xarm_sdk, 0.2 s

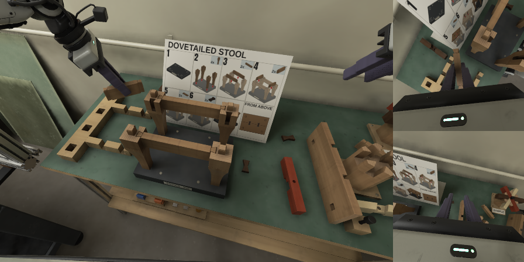R 513 -362 311, 57 -7 -82, -13 -99 0, 35. L 588 242 193, 15 -31 -94, -91 -42 -1, 17. Base. Head 2 52. Camera 145 3 553, 62 2 -79, 3 -100 0
right.set_servo_cartesian([512.8, -361.6, 310.5, -179.8, -35.1, -7.6])
right.set_gripper_position(235)
left.set_servo_cartesian([588.0, 242.2, 193.1, -179.5, -20.1, -65.6])
left.set_gripper_position(114)
base.move(0.0, 0.0, 0.0)
head.move(1.9, 51.9)

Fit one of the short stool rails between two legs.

right.set_servo_cartesian([512.8, -361.7, 310.8, -179.8, -35.1, -7.6])
left.set_servo_cartesian([577.6, 232.7, 246.1, -180.3, -20.3, -49.3])
left.set_gripper_position(2)
